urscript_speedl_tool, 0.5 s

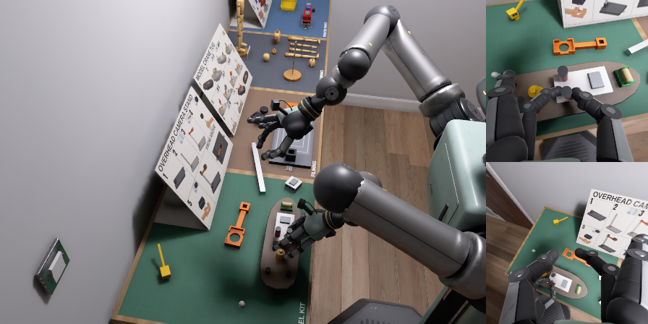R 64 803 832, -69 70 -18, -26 0 97, 24, tips 0 -22 144, 23 99 132, 0 20 146, -23 102 129. L 154 1075 758, -64 73 23, 40 6 91, 11, tips 0 15 143, 23 -84 143, 0 -14 147, -23 -78 145. Base. Camera 1188, 1 72 70, 100 -1 0

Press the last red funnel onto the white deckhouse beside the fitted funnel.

speedl(in_tool([0.000, 0.000, 0.000, 0.00, 0.00, 0.00]), a=5) # right
rq_move(206) # right
set_thumb([0.000, 0.000, 0.000]) # right
set_index([0.000, 0.000, 0.000]) # right
set_middle([0.000, 0.000, 0.000]) # right
set_ring([0.000, 0.000, 0.000]) # right
speedl(in_tool([0.027, -0.001, -0.028, 0.00, 0.00, 0.00]), a=5) # left
rq_move(204) # left
set_thumb([0.000, 0.020, 0.002]) # left
set_index([0.000, -0.019, -0.010]) # left
set_middle([0.000, -0.020, -0.002]) # left
set_ring([0.000, -0.022, -0.012]) # left
set_base([0.000, 0.000, 0.000])
